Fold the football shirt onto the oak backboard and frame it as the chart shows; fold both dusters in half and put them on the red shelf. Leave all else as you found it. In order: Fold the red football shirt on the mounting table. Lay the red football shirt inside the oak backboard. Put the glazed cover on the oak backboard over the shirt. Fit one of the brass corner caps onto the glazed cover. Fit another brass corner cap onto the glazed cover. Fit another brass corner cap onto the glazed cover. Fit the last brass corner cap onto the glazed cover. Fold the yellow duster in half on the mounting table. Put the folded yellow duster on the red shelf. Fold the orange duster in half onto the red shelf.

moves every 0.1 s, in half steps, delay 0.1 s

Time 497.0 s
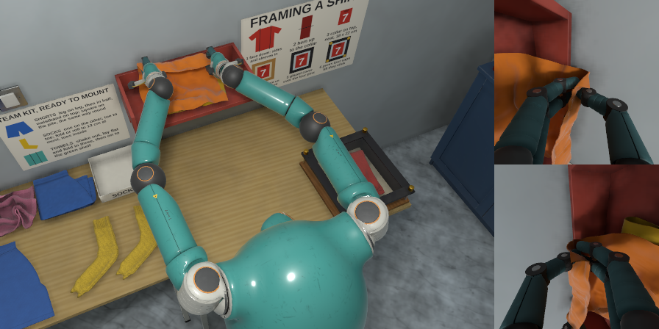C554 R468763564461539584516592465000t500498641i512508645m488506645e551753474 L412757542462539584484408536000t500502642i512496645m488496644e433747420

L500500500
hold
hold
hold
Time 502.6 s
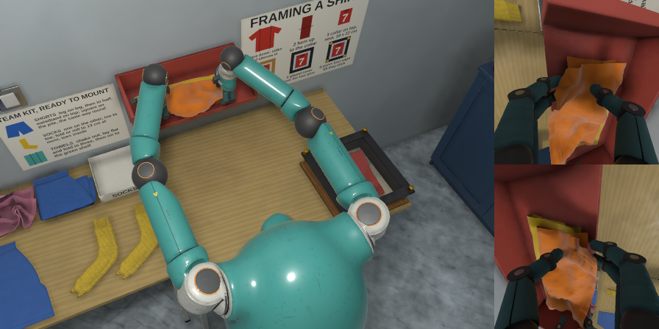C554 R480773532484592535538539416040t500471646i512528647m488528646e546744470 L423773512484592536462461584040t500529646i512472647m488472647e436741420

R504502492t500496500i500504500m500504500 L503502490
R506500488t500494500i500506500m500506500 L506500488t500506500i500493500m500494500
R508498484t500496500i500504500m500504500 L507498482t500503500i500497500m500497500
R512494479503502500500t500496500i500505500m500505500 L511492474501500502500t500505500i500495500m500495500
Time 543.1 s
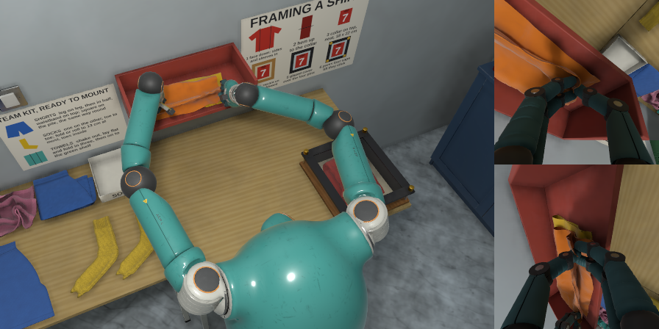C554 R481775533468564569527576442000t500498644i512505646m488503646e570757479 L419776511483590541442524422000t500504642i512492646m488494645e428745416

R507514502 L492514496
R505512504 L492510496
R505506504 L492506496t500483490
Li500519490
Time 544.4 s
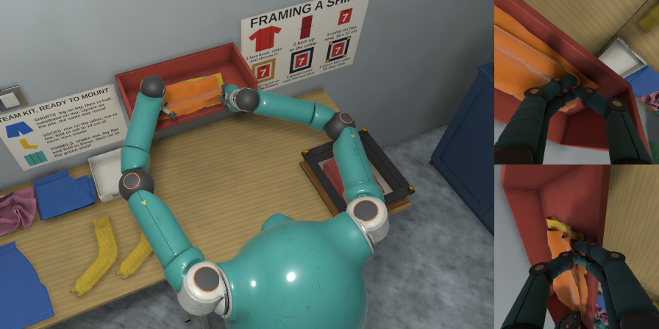C554 R482778531468564570527577442000t500498644i512505646m488503646e571759480 L419779511482590540442523422000t500503642i512491647m488494646e426747415

L491502494t500502500i500504497m500501498
L491502494t500510503i500497500m500494501
L491504494t500512504i500497500m500493501
L494502495t500514503i500494500m500489502
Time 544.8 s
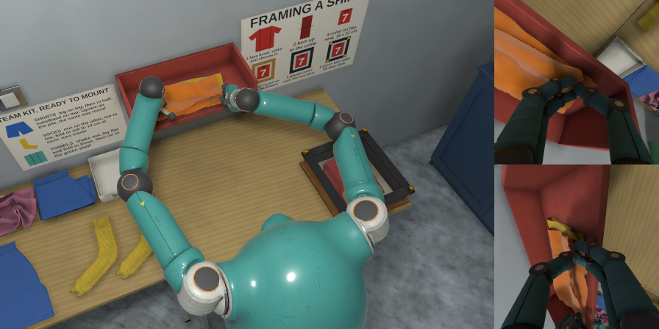C554 R483778532469564570527577442000t500498644i512505646m488503646e571759480 L418780510481590540443523421000t500508644i512489646m488492645e425748415

L499500496t500507501i500495500m500494501
L499500496t500506500i500494500m500494500
L496502495m500496500
L496502495t500504500i500495500m500495500
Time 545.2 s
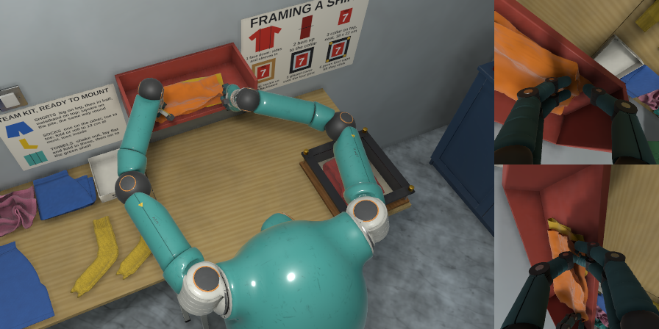C554 R483778532469564570527577442000t500498644i512505646m488503646e572759480 L418780509481590540442523421017t500518646i512484646m488484647e424748414

L498500497t500503500
L499500498
hold
hold
R498500501 L500496500m500499500
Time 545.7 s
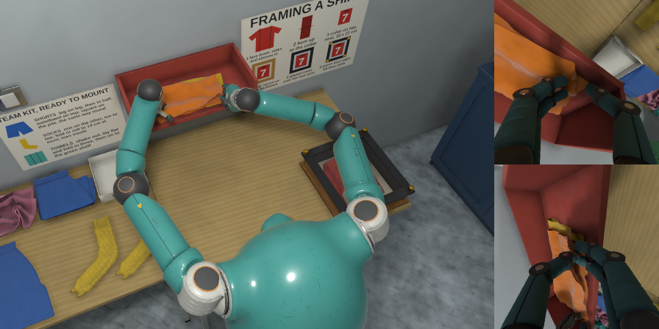C554 R483778532469564570527577442000t500498644i512505646m488503646e572759480 L417780508481590540442523421026t500522645i512479646m488479647e423748413

R498500504t500515491i500486493m500487493 L500492500t500501500i500499500
R498498504t500500498i500499498m500500498 L503490500500500497500m500499500
R498496504498500501500t500494501i500502500m500504500 L503490500t500502500i500498500m500498500
R498496504t500484501i500512500m500514500 L503486500
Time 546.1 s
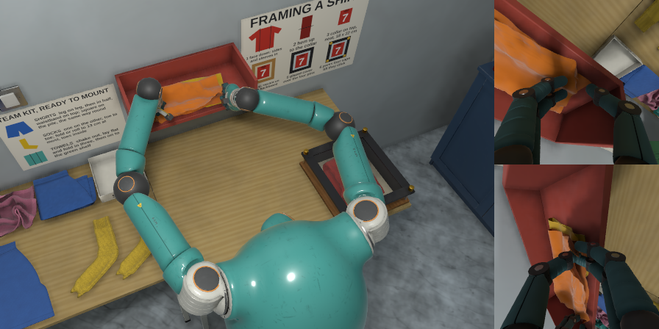C554 R482778532469564570527577442000t500498644i512505646m488503646e571759480 L417779508482590540443523421027t500523645i512478647m488478647e423747413

R498498504t500488503i500506501m500509501 L504482499500502500500t500502500i500498500m500498500
R498498504t500485501i500512500m500513500 L508476497
R498496504t500495500i500504500m500505500 L509472496t500503500i500497500m500497500
Rt500492500i500509500m500508500 L511470494
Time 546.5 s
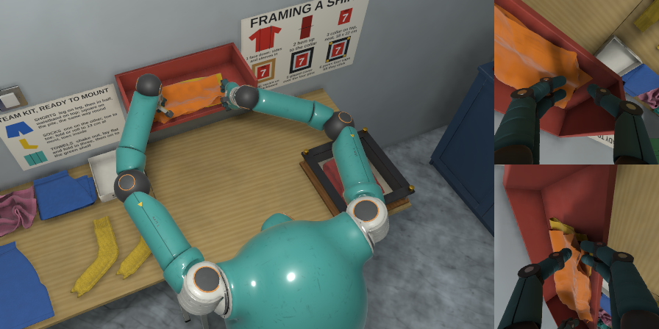C554 R482777533469564570526576441017t500482646i512516647m488516646e570758480 L418774508482590540442524422032t500525646i512476647m488476647e424745413

R500498500t500497500i500504500m500504500 L513472490t500504500i500496500m500496500
R504498495t500493500i500508500m500507500 L515472486
R506498491t500497500i500504500m500504500 L517472482t500503500i500497500m500497500
R509500488t500494500i500507500m500507500 L517474480i500498500
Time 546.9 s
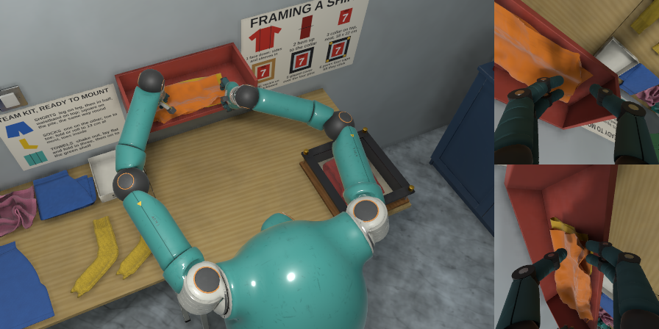C554 R482777533469564570526576441030t500476646i512523647m488523646e570758480 L421768505482590540442524422040t500529646i512473647m488472647e424742413

R508500487i500504500m500504500 L516478478t500503500i500497500m500497500
R506498488t500494500i500506500m500506500 L514480479
R507496490t500497500m500503500 L513482480t500503500i500497500m500497500
R507496490t500496500i500504500m500504500 L511486482
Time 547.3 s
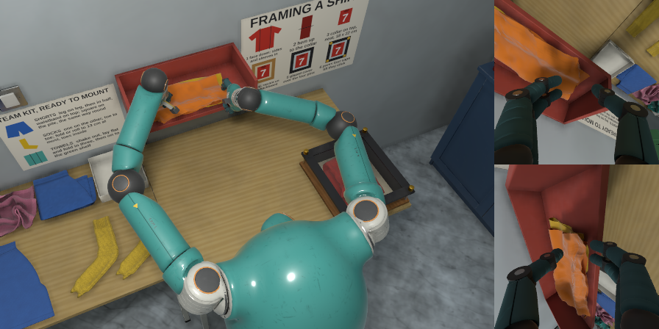C554 R484776530469564570526577441041t500470646i512529647m488529646e572758480 L425763500482590540442524422045t500532646i512470647m488470647e422740410

R506494491t500496500i500504500m500504500 L511488482t500503500i500497500m500497500
R506494491 L510490483t500502500
R504494492t500497500i500503500m500503500 L509492486t500502500i500497500m500497500
R505496494 L509494488i500498500m500498500
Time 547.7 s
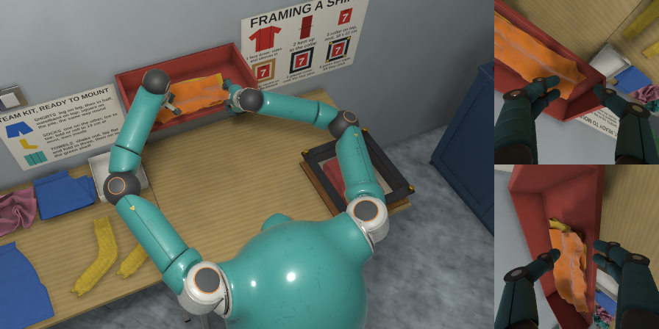C554 R485775528469564570526577441049t500466646i512533647m488532646e574757480 L427761497483590540442524422050t500534646i512467647m488467647e420739408

R504496495 L507494490
R502496496
hold
hold
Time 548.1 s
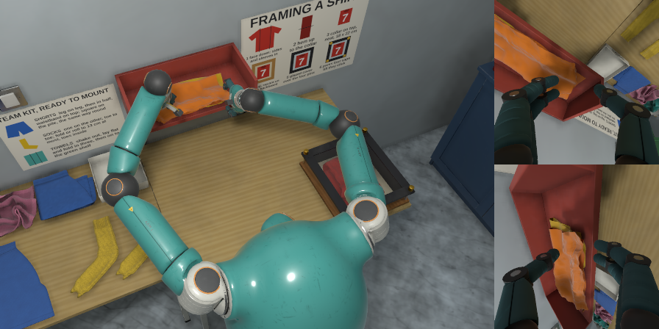C554 R486774527469564570526576441052t500465646i512534647m488534646e575757480 L428760495483590540442524422052t500535646i512466647m488466647e419738407

hold
R505500494t500497500i500503500m500503500 L504500492501502502500t500503500i500498500m500498500
R510498487t500496500i500504500m500504500 L508500484504504505500t500504500i500496500m500496500
R515496484499500498500t500495500i500505500m500506500 L509500478502506506500t500505500i500495500m500495500
R518496484496500498500m500504500 L508500477502508506500
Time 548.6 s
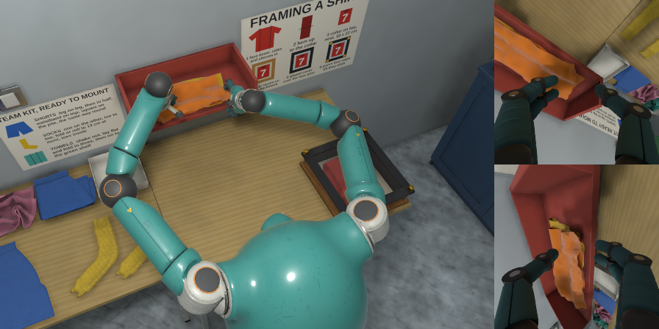C554 R486774525469564570526577441056t500463646i512536647m488536646e576757480 L429760493482589541441524423056t500537646i512464647m488464647e417739405

R520496483496500498500t500494500i500506500m500507500 L509500476502510506500t500506500i500494500m500494500
R522496479496498498500t500496500i500504500m500504500 L511500472503510508500t500504500i500496500m500496500
R525494474496498498500t500491500i500509500m500509500 L513500468504510509500t500509500i500491500m500491500
R530494470495500496500t500496500i500504500m500503500 L512500466504512509500t500504500i500496500m500496500
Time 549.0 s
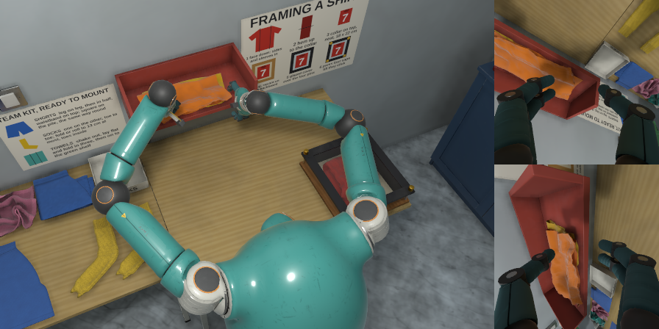C554 R491773521469567568527575439067t500457646i512541647m488542646e579756480 L431760488480587545434522428067t500543646i512459647m488459647e413739401

R533494470495500496500t500490500i500511500m500510500 L514502465503514510500t500510500i500490500m500490500
R534494469492500496500t500496500i500504500m500504500 L514502465503512510500t500504500i500496500m500496500
R537494469492500496500t500489500i500511500m500511500 L512502466503510510500t500511500i500489500m500489500
R537494469492500496500t500497500i500503500m500503500 L512504466502510509500t500503500i500497500m500497500
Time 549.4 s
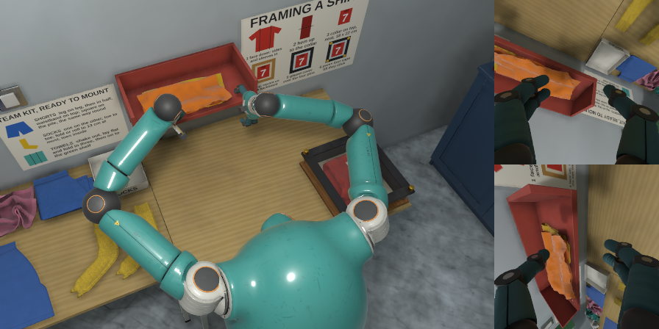C554 R498772514470570565529571436084t500449646i512550647m488550647e585755480 L434760480478584549426518435084t500551646i512450647m488450647e409740395

R537494472492500496500t500490500i500510500m500510500 L510508467503510508500t500510500i500490500m500490500
R534494475492500496500t500498500i500502500m500502500 L508508471503508508500t500502500i500498500m500498500
R530496477492500496500t500490500i500509500m500510500 L508508474502508506500t500510500i500490500m500490500
R527498480493500498500t500496500i500502500m500502500 L508508477502508506500t500504500i500498500m500498500
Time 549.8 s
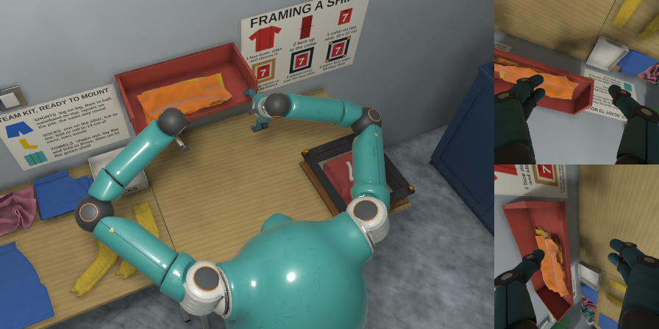C554 R505771508472574561531567432100t500441646i512558647m488558647e591753479 L437761473476581553421515441100t500559646i512442647m488442647e405740390

R526496481495500496500t500490499i500510499m500510499 L506508481502506506500t500510499i500490499m500490499
R524496485495500496500t500498500i500503500m500502500 L504506485501506504500t500503500i500497499m500497499
R519496488t500491500i500510500m500510500 L503506488501506504500t500509499i500489499m500489499
R517500490496500498500t500492500i500509500m500509500 L503506490t500505501i500491500m500491500
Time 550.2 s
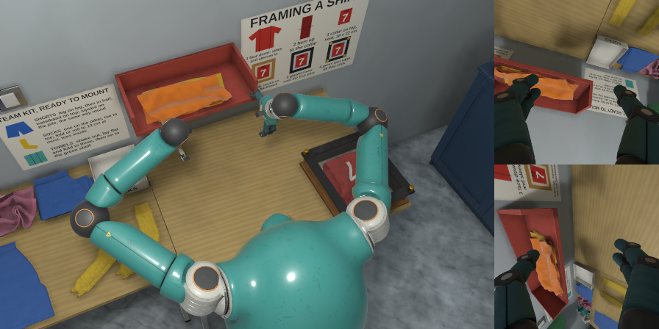C554 R511770503473577557532563430115t500433646i512565647m488565647e595752479 L438763469475579556417512445116t500567646i512435647m488435647e403741386

R510500493 L502502493500502503500t500504501m500493500
L500500497t500503500
L500500500500500500500
hold
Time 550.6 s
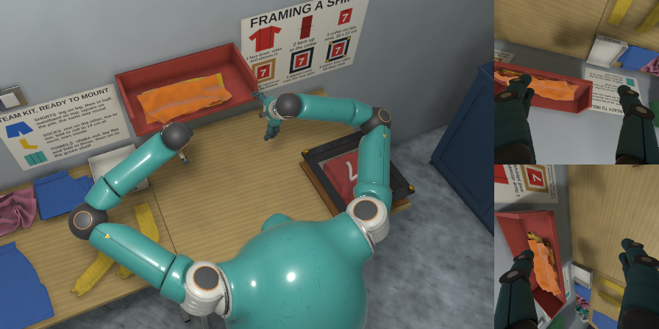C554 R513770502474579556533562428126t500425646i512574647m488574646e596752478 L438763467474579556416510447126t500573646i512426646m488426647e402741385

hold
hold
hold
hold
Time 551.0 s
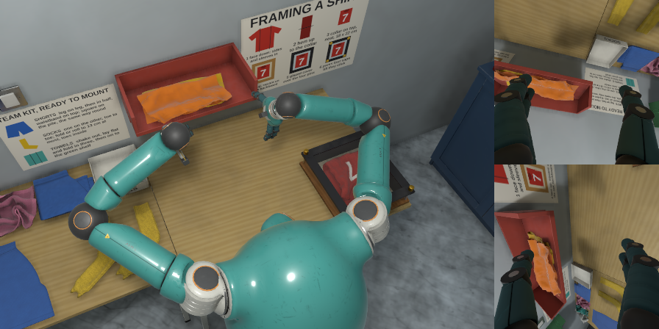C554 R513770502474579556533562428126t500425646i512574647m488574647e596751478 L438763467475579556416511447126t500575645i512426647m488426647e402741385

hold
hold
hold
hold
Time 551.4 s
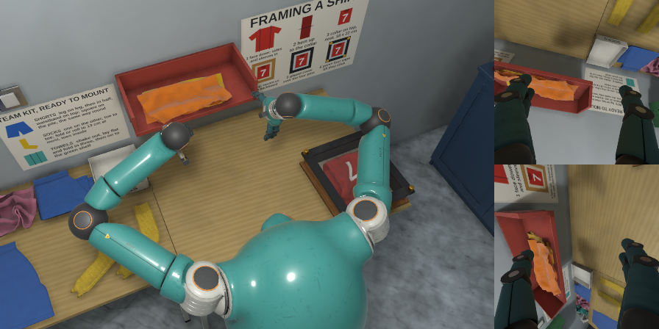C554 R513770502474579556533562428126t500425646i512574647m488574647e596751478 L438763467475579556416511447126t500575645i512426647m488426647e402741385

done
